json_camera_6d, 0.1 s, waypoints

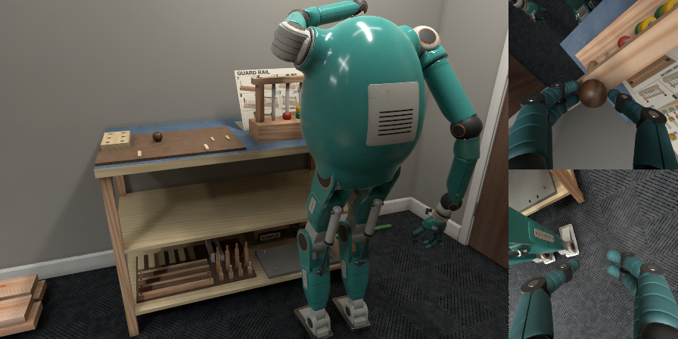R 693 306 1442, -21 79 58, 98 16 13, 39, tips 0 -29 145, 12 28 147, -12 28 147. L 443 -461 1543, 2 93 37, -92 -13 38, 42, tips 0 31 146, 12 -29 147, -12 -29 147. Base. Camera 1237, -1 -93 -37
{"right": {"position": [0.693, 0.306, 1.442], "rotation": [-0.012, -0.593, 0.805, 0.979, 0.159, 0.131], "gripper": 0.039, "thumb": [0.000, -0.029, 0.145], "index": [0.012, 0.028, 0.147], "middle": [-0.012, 0.028, 0.147]}, "left": {"position": [0.443, -0.461, 1.543], "rotation": [-0.401, 0.351, -0.846, -0.916, -0.132, 0.379], "gripper": 0.042, "thumb": [0.000, 0.031, 0.146], "index": [0.012, -0.029, 0.147], "middle": [-0.012, -0.029, 0.147]}, "base": [0.000, 0.000, 0.000]}

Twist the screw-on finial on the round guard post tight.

{"right": {"position": [0.692, 0.306, 1.441], "rotation": [-0.010, -0.594, 0.804, 0.978, 0.160, 0.131], "gripper": 0.039, "thumb": [0.000, -0.029, 0.145], "index": [0.012, 0.028, 0.146], "middle": [-0.012, 0.028, 0.146]}, "left": {"position": [0.443, -0.461, 1.543], "rotation": [-0.140, 0.377, -0.915, -0.990, -0.032, 0.138], "gripper": 0.042, "thumb": [0.000, 0.031, 0.146], "index": [0.012, -0.028, 0.146], "middle": [-0.012, -0.029, 0.147]}, "base": [0.000, 0.000, 0.000]}
